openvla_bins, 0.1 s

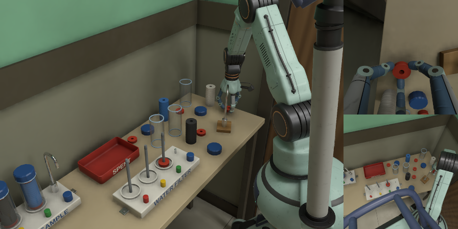R 265 -33 1466, 3 84 54, -82 33 -47, 35, tips 0 -24 147, 23 13 147, -23 13 146. Base. Camera 1619, -2 -84 -54

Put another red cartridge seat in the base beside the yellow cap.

128 113 118 128 128 128 34 128 128 128 129 128 128 127 129 129 128 128 128
